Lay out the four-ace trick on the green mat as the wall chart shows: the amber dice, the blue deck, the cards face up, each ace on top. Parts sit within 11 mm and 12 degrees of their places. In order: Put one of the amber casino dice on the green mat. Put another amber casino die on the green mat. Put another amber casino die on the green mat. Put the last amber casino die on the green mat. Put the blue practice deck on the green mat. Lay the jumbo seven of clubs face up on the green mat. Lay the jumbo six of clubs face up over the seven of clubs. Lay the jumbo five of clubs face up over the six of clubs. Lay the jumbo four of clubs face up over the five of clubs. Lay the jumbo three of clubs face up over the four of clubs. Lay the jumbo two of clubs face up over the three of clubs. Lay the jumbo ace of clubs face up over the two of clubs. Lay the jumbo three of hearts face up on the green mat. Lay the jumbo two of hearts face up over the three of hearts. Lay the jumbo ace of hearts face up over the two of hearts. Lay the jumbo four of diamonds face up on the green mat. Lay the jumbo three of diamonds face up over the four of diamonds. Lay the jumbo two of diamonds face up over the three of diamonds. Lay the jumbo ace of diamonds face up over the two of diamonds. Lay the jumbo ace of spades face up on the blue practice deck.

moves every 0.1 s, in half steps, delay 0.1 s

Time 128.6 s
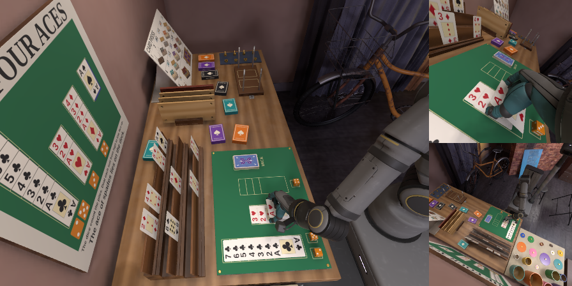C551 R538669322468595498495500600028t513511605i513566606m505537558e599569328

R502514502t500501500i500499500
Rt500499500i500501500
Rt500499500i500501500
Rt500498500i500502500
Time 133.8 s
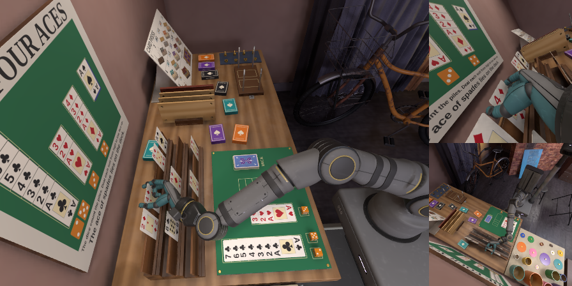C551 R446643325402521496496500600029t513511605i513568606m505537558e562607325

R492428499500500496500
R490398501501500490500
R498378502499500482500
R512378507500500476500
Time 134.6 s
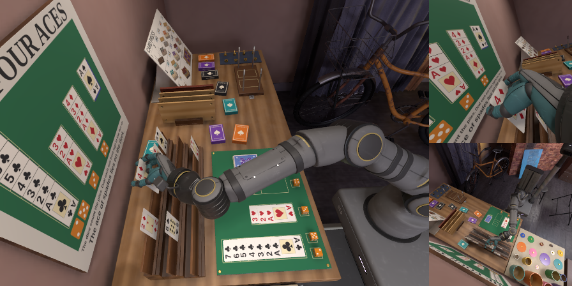C551 R454616327410543497496500600029t513511605i513568606m505537558e574588330

R616574536501500458500
R614588536501500456500
R612594536501500456500
R612596536501500456500
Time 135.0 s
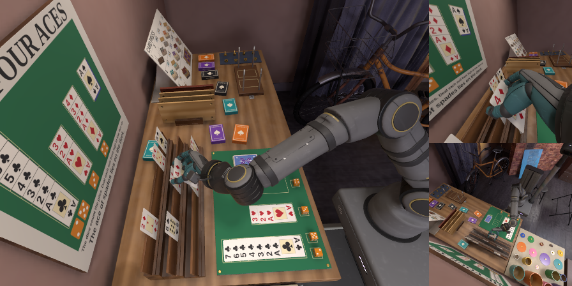C551 R476629333424564497496500600029t513511605i513568606m505537558e586578336

R610596538501502456500
R610594538501502456500e535484517
R610594536501500456500e529490516
R610596536501500458500e525494516
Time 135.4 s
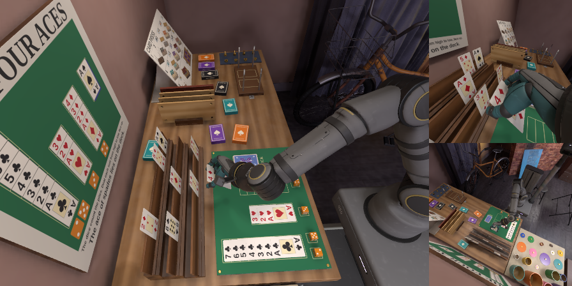C551 R496647340443582498496500600029t513511605i513568606m505537558e593575338

R602594533501500460500
R592588531501502464500
R569574521502502472500
R543560513501500482500
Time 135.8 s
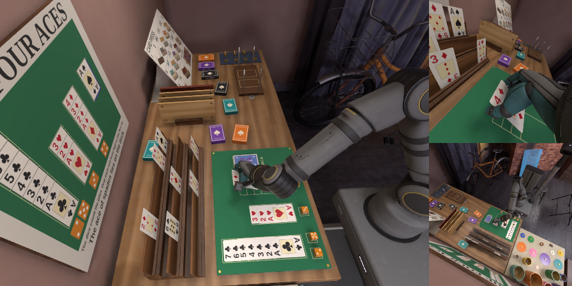C551 R515664345464593498496500600029t513511605i513568606m505537558e595575341

R520542505
R510528503t500503500
Rt500501500i500499500
R500504500t500499500i500501500
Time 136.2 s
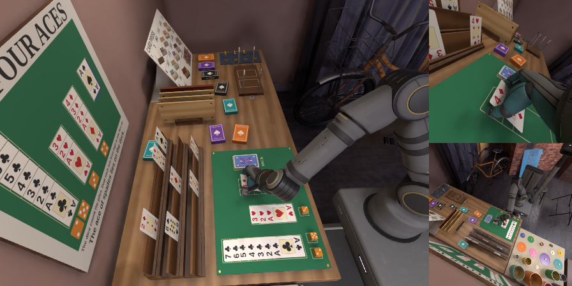C551 R520672347469595499495500600029t513511605i513568606m505537558e593576342

Rt500498500i500502500
Rt500498500i500502500
Rt500497500i500502500
Rt500494500i500506500m500500501
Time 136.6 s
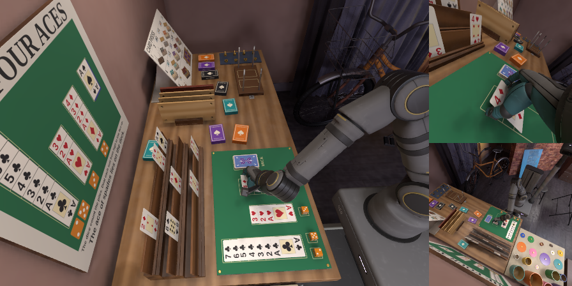C551 R520672347469595499495500600032t512509605i513570606m505537558e593577342

Rt500492500i500508500m500500503
Rt500494500
Rm500500503
Rm500500502
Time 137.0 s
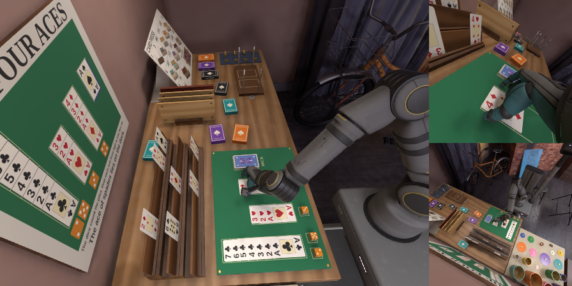C551 R520672346469595499495500600044t512501605i513578606m505536562e593577342

hold
Rm500500501
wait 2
R498490500500500502500
R492480499499500508500
R480468501499500520500
R466464500498500534500t500502500i500499500
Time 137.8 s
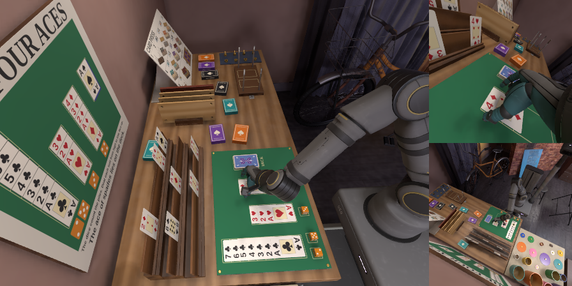C551 R519670346466594499495500600044t512501605i513578606m505536562e595575341

R452466499499500548500e506494496
R444470498498500558500t500504500i500497500m500500498e496504506
R438474498498500562500t500499500i500501500m500500501
R436474495495500564500t500503500i500497500m500500499
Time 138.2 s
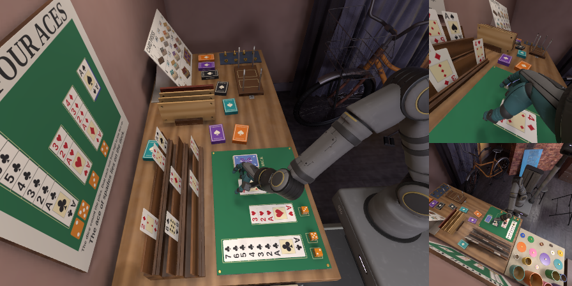C551 R509663346439580498496500600040t512503605i513576606m505536561e594575341

R436476495497500564500t500499500i500500499m500500501
R436476495497500564500t500502500i500498500
R436476495497500564500t500504500i500498500m500500498
R438478496496500560500t500499500i500501500m500500501e452560529
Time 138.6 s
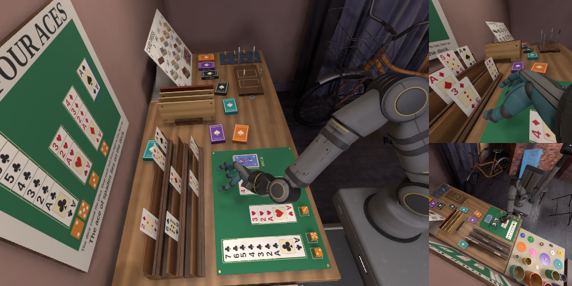C551 R496658345413550497496500600039t512504605i513575605m505536562e587582345

R450482494496500550500i500501500m500500501
R466488498497500536500
R482492499501500520500
R492496499501500510500
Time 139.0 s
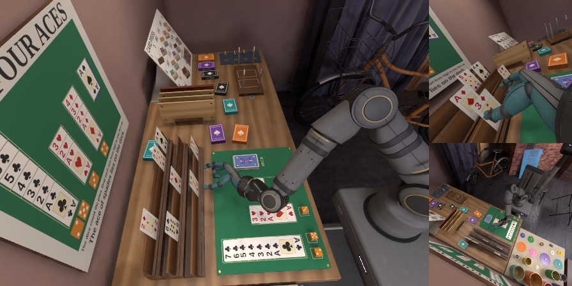C551 R488654345403523496496500600040t512503605i513576605m505536563e581590348

hold
hold
hold
R478510500
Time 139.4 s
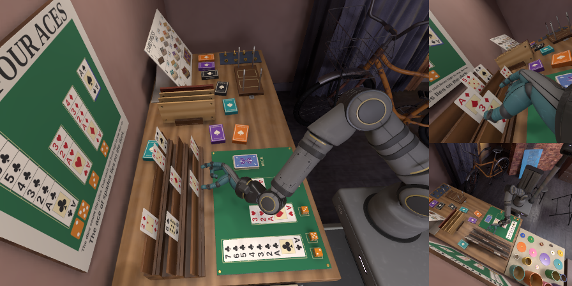C551 R487653345402520496496500600041t512503605i513576605m505536563e581590348

R456518499
R446518498
R452514499t500502500i500498500
R462508499t500507500i500492500
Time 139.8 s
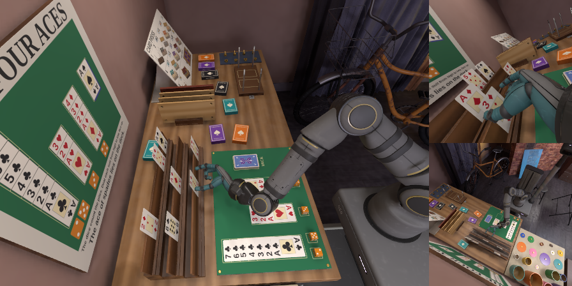C551 R480656344402520496496500600041t512503605i513576605m505536563e576596347

R470506498t500504500i500497500
R478504500t500503500i500497500m500500498
R482504499t500503500i500497500m500500497
hold
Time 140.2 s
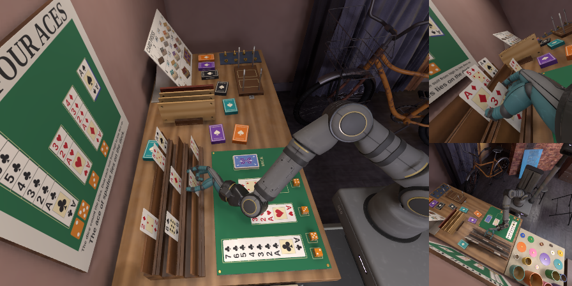C551 R474657344402520496496500600034t512507605i513571606m505537562e573599346

R494500500t500503500i500497500m500500497
Ri500497500m500500502
Rt501501500i500498500
Rt501503500i500496500m500500501
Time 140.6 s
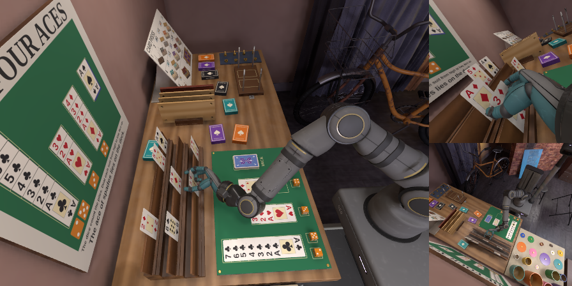C551 R473657344402520496496500600030t512510605i513568606m505536560e573599346

Rm500500498
Rt500504500i500496500
R500496500t500505500i500496500m500500498
R498488500m500500498
R498474502
